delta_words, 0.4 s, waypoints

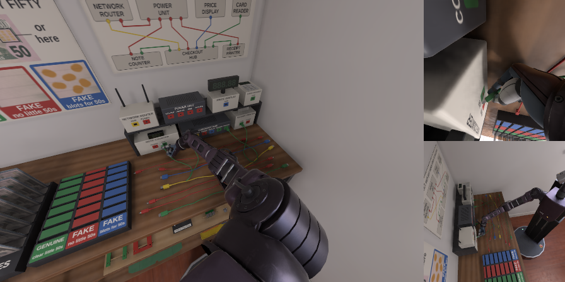R -269 594 540, -97 5 24, 2 99 -16, 0, tips -1 32 103, 15 38 104, 6 38 53, -9 36 47, -18 35 43. Base. Head -52 45. Camera 623, 0 71 71, 100 0 0

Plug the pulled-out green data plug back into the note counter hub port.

R right 4 up 1 away 2 tipleft 1t515523492i504482490m500500500r500500500l501500501 B500500500 E501500
